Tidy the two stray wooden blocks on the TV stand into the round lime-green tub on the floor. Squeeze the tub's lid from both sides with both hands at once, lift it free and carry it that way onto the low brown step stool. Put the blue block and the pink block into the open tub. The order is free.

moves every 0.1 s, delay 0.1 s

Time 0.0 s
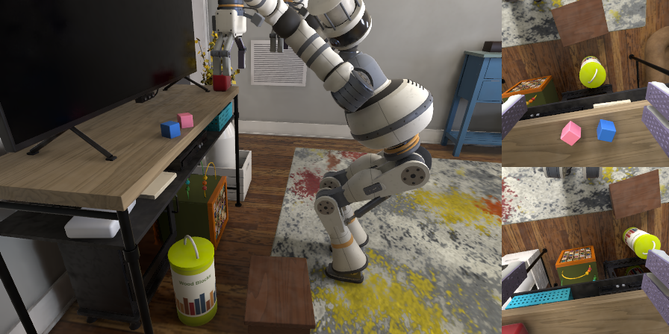C525 R526519544500600500465500406120e560494593 L486526463500600500465500406120e526496510

hold
R500502500 L500503500
R499509500e498508501 L499509500e498509501
R499517501e496517502 L499517501e496517502
R498526501500500499500e494524504 L499525501500500499500e495524503
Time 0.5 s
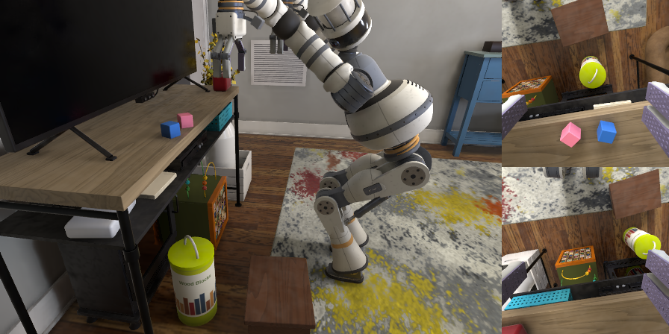C525 R526521544500600500465500406120e560494594 L486528463500600500465500406120e526497511

R495533502499500498500e491529506 L499529501e495525506
R493534502499500497500e489530506 L499528500e495525505
R492531503499500497500e490529504 L499524500e496522504
R493528503499500497500e491528503 L500521499e496522503
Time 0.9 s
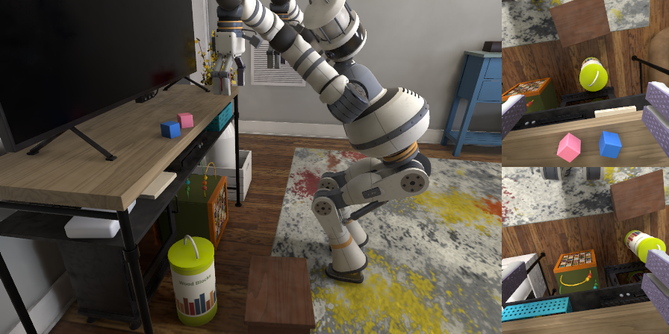C525 R524535545503600499465500406120e555508596 L485540464501600500465500406120e523509513

R493528503499500497500e491529503 L500520500e496523502
R492531503499500497500e490531504 L500522500e493526503
R492531502499500497500e490530504 L500521500e492528503
R492531503499500497500e490530504 L501520500e490529503
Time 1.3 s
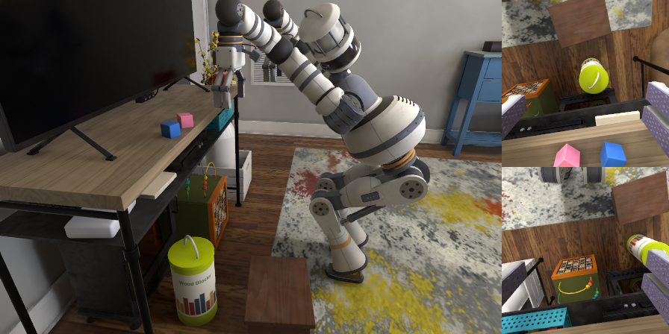C525 R521545546506600498465500406120e552517597 L485548464500600500465500406120e522516513

R493525502499500498500e492527502 L502515500500500500500e491527501
R496514501e495518500 L502508499e494518499
L502501499
hold
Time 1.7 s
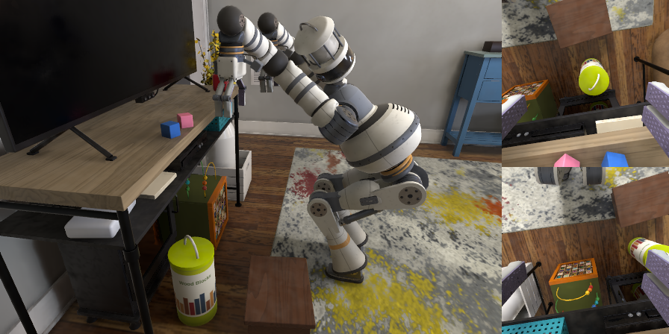C525 R519553547509600496465500406120e549527598 L486552463500600500465500406120e518526514

L500501500500500500500
hold
hold
R499504499499500501460 L498506498500500501460
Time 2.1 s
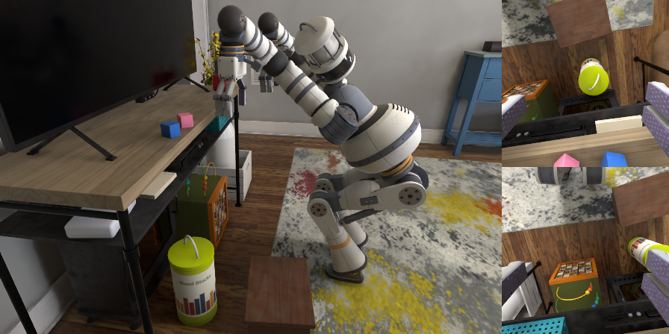C525 R519553547509600497465500406120e549527598 L486552463500600500465500406120e518526514

R496508497497500503460 L496514495501499502460
R493514495496500505460 L492527489502499504460
R490518493494500508500 L489538484502499505460e488513498
R488523491492499510500 L486548480503498506460e485517496
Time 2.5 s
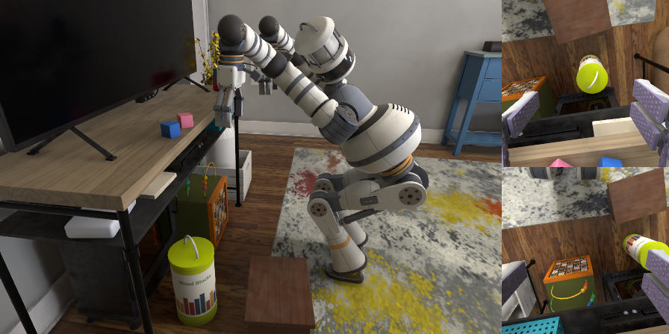C525 R517557546504600493465495406120e548528600 L484559460496600502465500406087e517527514

R486527489491499511500 L485552479503498507460e483518493
R484530487491499512500 L485554478503497508460e484517491
R483532486490500512460e492524520 L485555477502497508460e483519488
R482534486489500513460e489532519 L484555477502497507460e483519485
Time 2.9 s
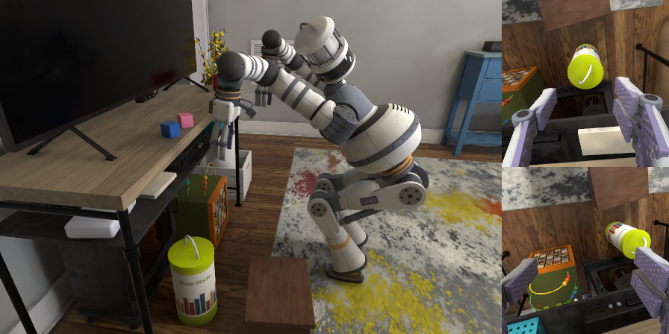C525 R512568541489598482468479407090e547534607 L478580452487599506468502405053e511533511

R482536486489499513460 L484555477502498508460e483519481
R482537485490499513460 L484554477503498508500e484519479
R481539484490499512460 L485555477503498508500e484521476
R481539484490500512463 L484554477503497508500e485522474
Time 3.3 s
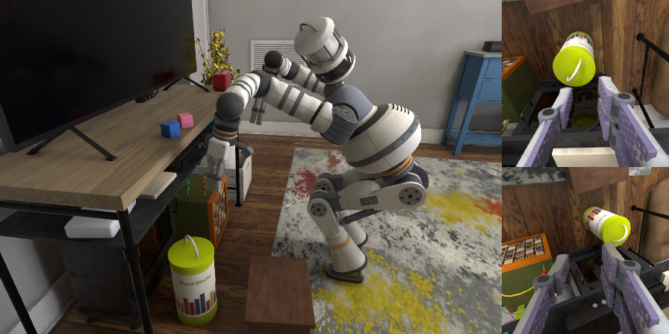C525 R504582535472591469474462411033e543546614 L472602443477597510471503404018e504541503

R481539484491500512500 L484554477502497508500e486524472
R481540484491500511500e496525505 L484555477502497508500e489526469
R481541484492499511500e498515504 L484556478502498508500e489529468
R482541484492499510500e495530500 L484556479503498509500e491531467
